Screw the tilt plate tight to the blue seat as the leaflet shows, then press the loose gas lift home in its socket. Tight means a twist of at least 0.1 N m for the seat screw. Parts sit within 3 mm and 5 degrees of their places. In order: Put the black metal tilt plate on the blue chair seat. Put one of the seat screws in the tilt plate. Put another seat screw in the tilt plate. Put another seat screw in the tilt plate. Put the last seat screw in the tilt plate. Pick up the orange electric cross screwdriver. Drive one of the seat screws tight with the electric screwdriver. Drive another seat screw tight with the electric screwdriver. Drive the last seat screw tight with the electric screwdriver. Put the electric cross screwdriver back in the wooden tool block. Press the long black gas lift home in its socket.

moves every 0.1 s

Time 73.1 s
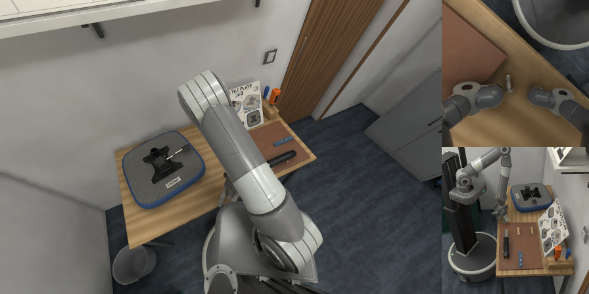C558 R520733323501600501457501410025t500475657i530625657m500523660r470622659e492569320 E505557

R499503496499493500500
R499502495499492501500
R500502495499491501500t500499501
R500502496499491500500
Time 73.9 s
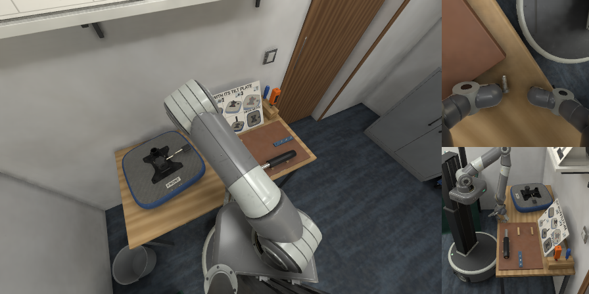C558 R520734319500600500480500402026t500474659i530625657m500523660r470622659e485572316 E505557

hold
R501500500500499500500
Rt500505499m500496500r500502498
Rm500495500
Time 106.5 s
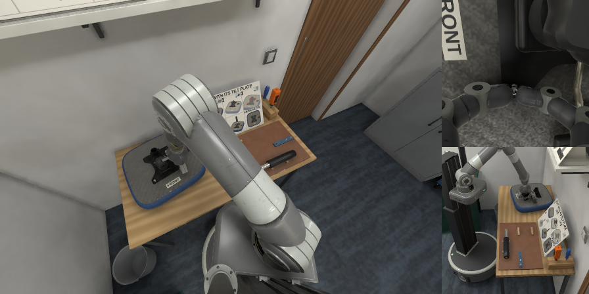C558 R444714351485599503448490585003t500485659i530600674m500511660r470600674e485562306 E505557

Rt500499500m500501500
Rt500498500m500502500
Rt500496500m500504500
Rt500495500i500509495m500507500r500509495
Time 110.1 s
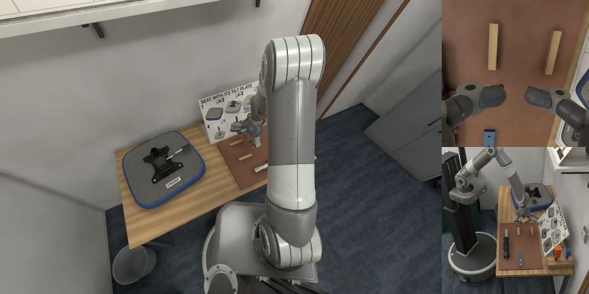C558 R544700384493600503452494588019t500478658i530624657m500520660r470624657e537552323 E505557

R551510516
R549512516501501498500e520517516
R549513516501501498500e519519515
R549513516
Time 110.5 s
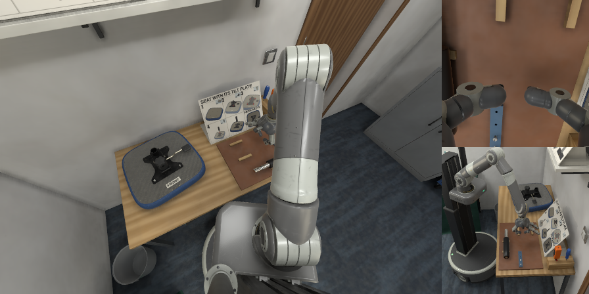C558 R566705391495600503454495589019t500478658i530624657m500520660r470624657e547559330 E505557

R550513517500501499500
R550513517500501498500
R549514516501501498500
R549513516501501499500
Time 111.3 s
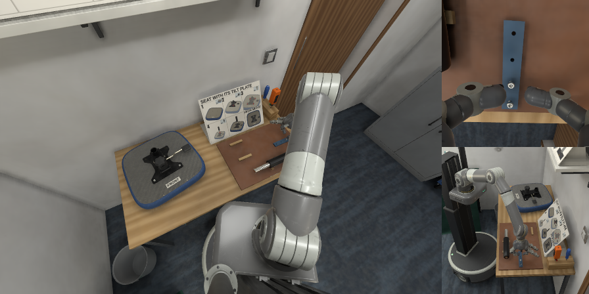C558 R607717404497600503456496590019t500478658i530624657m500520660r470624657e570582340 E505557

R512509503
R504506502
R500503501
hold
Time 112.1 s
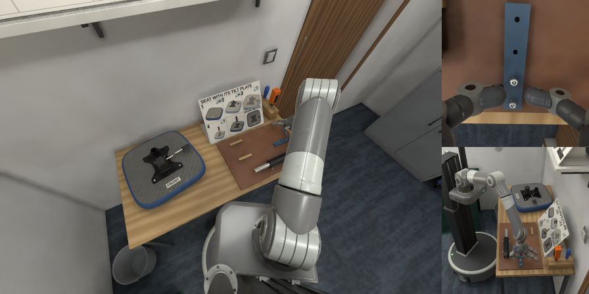C558 R610723405499600504457496590019t500478658i530624657m500520660r470624657e571586341 E505557

R499515500499500500500
R499511500
R500505501
R500502500
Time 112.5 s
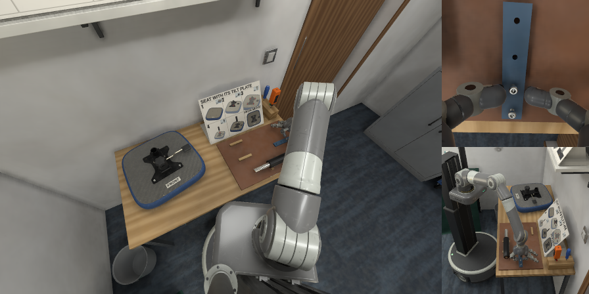C558 R610727405499600502457497590019t500478658i530624657m500520660r470624657e572590343 E505557

hold
hold
Rt500505500m500496500
Rm500495500
Rt500505500m500495500
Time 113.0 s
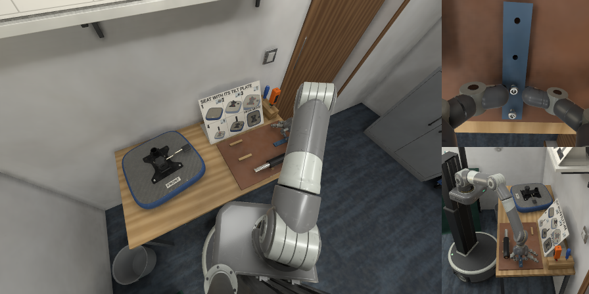C558 R610727405499600503457497590012t500481658i530624657m500517660r470624657e572590343 E505557

Rt500504500m500495500
Rm500495500
Rt500503500m500495500
Rt500504500m500495500
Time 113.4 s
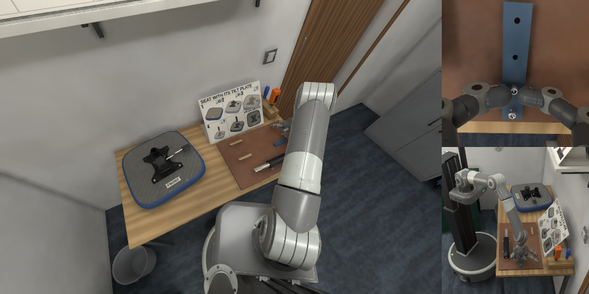C558 R610727405499600503457497590003t500484658i530624657m500511660r470624657e572590343 E505557

Rt500504500m500495500
Rt500500499m500498498
R500499499t500501498i500496503m500495496r500496504
R500497499i500493506m500494496r500493506
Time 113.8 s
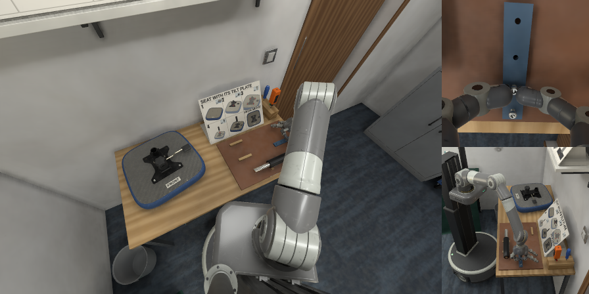C558 R609727405499600503457497590003t500484658i530622659m500510660r470623659e572590342 E505557

R500494500t500503498i500492506r500493506
R500492500t500504498i500492506r500492506
R500488500i500492506r500492506e494492499
R500485500i500492505r500492506
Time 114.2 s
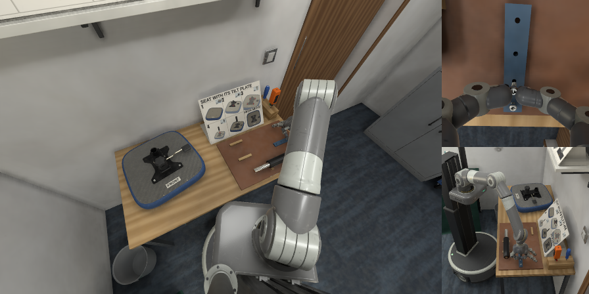C558 R609723405499600503457497590003t500484658i530613666m500510660r470613666e571587342 E505557

R500485501i500492505r500492505
R500489500i500492505
R500494500i500493504
Ri500494504r500495503
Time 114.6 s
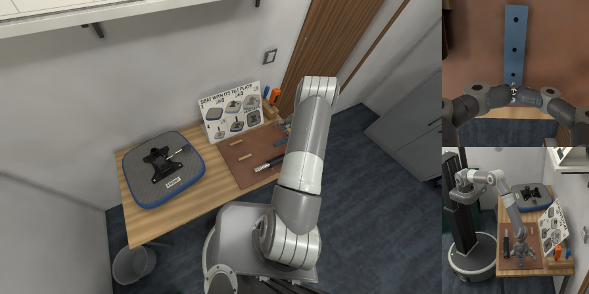C558 R609719405499600503457497590003t500484658i530603672m500510660r470606671e570584341 E505557

hold
Rr500495503
R500499499
R496496499
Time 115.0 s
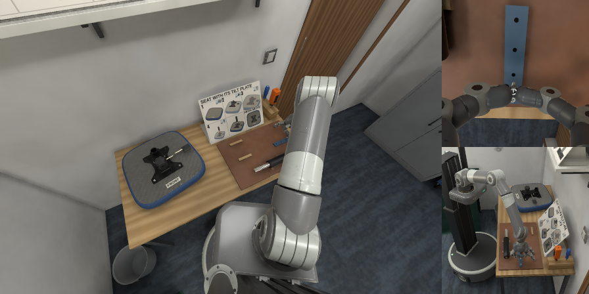C558 R609718405499600503457497590003t500484658i530601674m500510660r470601673e570584341 E505557

R490491498
R480484496
R472477494500499500500
R465470493
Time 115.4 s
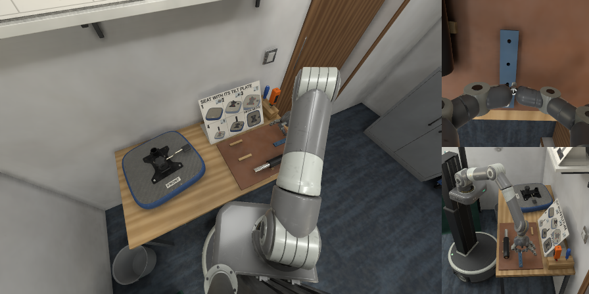C558 R599710403499600503456497590003t500484658i530601674m500510660r470601674e564576339 E505557

R461467492500499500500
R459465492500499500500
R459465492
R459465491499499500500
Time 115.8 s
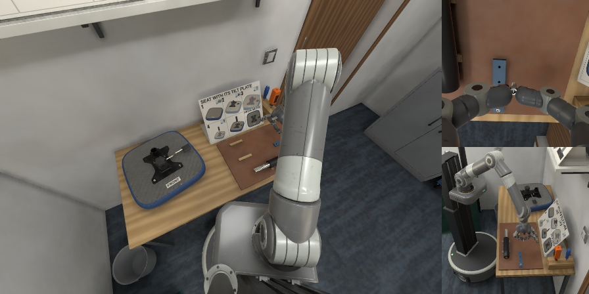C558 R581695399499600504455496589003t500484658i530601674m500510660r470601674e553561331 E505557

R459467491499498500500
R457471492
R455477491499499501500
R452486490e474486485
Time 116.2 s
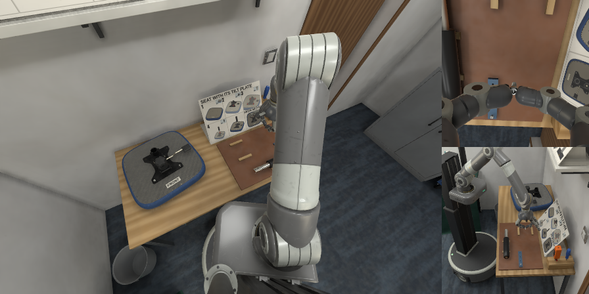C558 R562683395499600504453496588003t500484658i530601674m500510660r470601674e542550322 E505557

R450493490500499500500
R448497490500498500500
R447499490
R447500489
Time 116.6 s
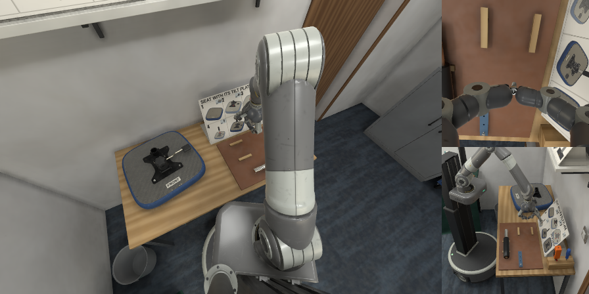C558 R539682391499600504452496588003t500484658i530601674m500510660r470601674e531546316 E505557

R447500489500499500500
R447500490500498500500
R447500489
R447500489500499501500
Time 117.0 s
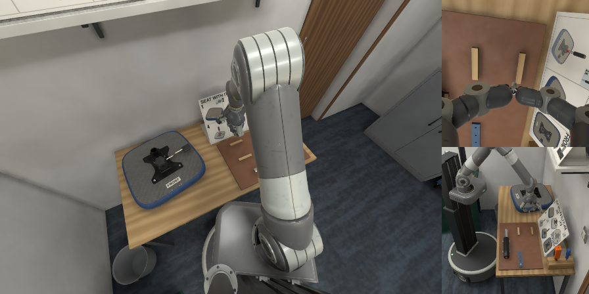C558 R515682386499600504450496587003t500484658i530601674m500510660r470601674e521545312 E505557

R447500489
R447500489500499500500e474502490
R447500490500498500500e473504490
R447500489
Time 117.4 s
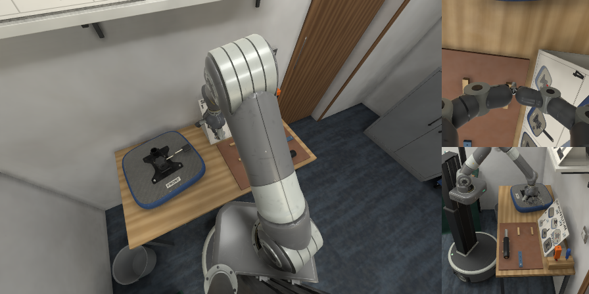C558 R491682381499600505449495586003t500484658i530601674m500510660r470601674e510546308 E505557

R447500489501499501500
R447499490501498501500
R447500489
R447500489500499500500
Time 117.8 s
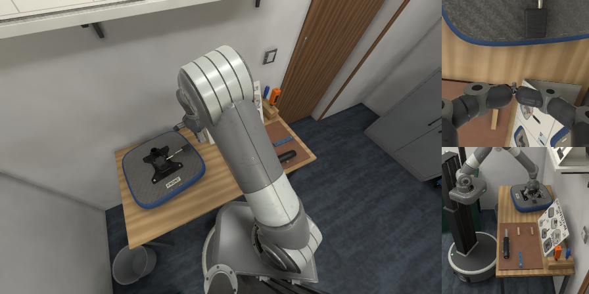C558 R467682376498600505447495585003t500484658i530601674m500510660r470601674e500548304 E505557

R448500489500499500500
R448500489
R447500490501498501500
R447500490
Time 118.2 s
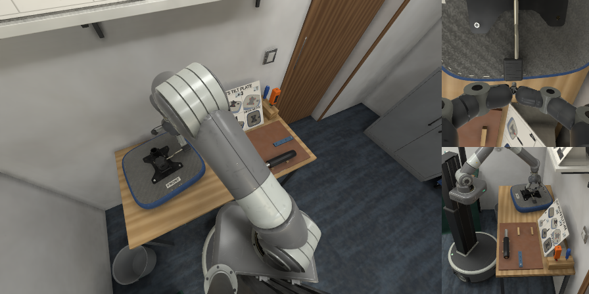C558 R444682372498600506445494584003t500484658i530601674m500510660r470601674e490554301 E505557

R447500489e474517491
R447500489500499500500
R447500489501498500500
R448500489
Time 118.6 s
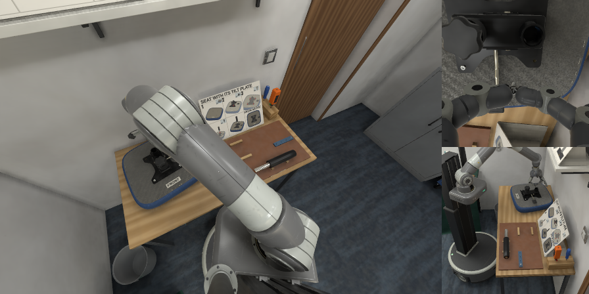C558 R420682367498600506444494583003t500484658i530601674m500510660r470601674e478562298 E505557

R448500489500499501500
R449502490500499501500t500504497m500496498
R453506491501499501500
R462515492501498501500
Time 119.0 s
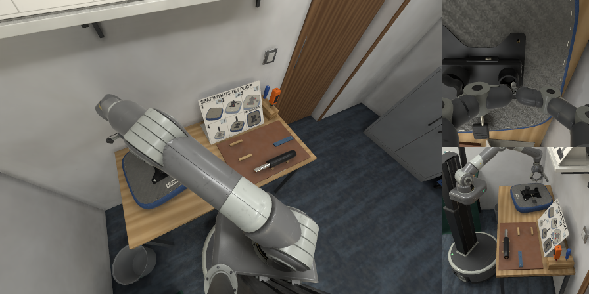C558 R399684362498600506443494582003t500485658i530601674m500511661r470601674e469575297 E505557

R473525494
R485537498
R494543499500499501500
R499539500
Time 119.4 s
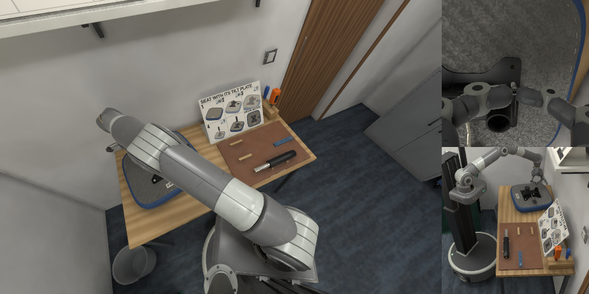C558 R393700361498600506441494581003t500485657i530601674m500511661r470601674e463589299 E505557

R501530500501499501500
R502519501
R501510500
hold
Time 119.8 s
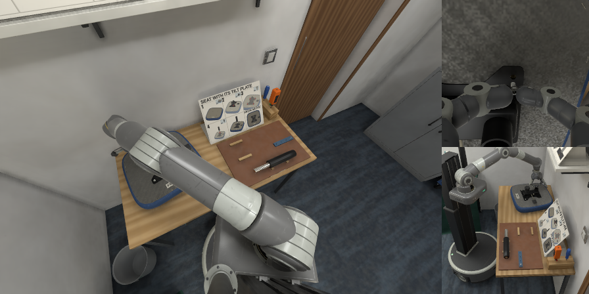C558 R393708361498600507441493580003t500485657i530601674m500511661r470601674e462594300 E505557

hold
R501500500
hold
R500500500
hold
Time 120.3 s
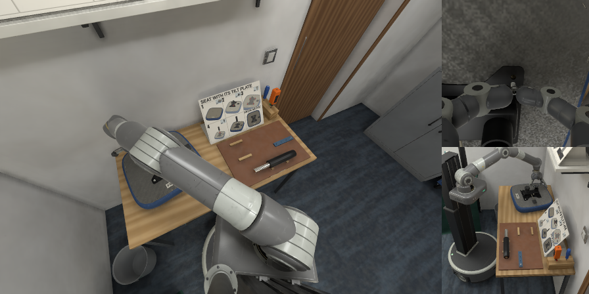C558 R393708361497600507441493580003t500485657i530601674m500511661r470601674e462593300 E505557

R500501500
R500503500
R500505500
R499507500
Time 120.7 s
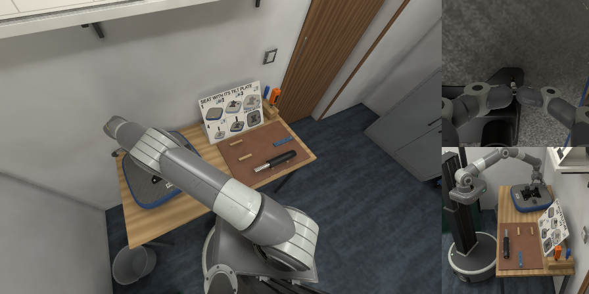C558 R393709361497600507441493580003t500485657i530601674m500511661r470601674e462594300 E505557

R499508500
R500508501t500503499m500494497
R500506501
R500504500
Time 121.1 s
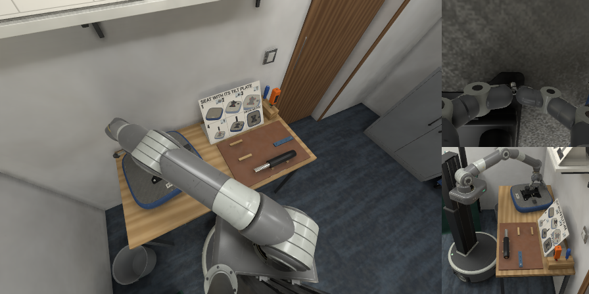C558 R392713362498600507441493580003t500485658i530601674m500511661r470601674e461597301 E505557

hold
hold
hold
R501501500
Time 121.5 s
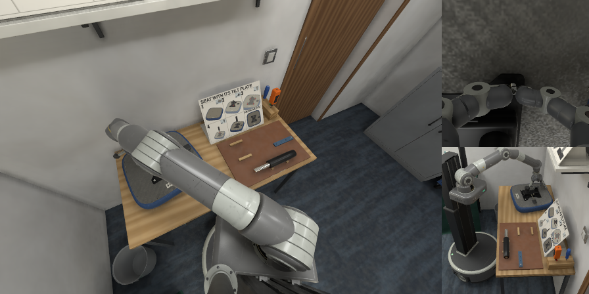C558 R392713361497600507441493580003t500484658i530601674m500511661r470601674e461598301 E505557

hold
R500502500
hold
R500501500
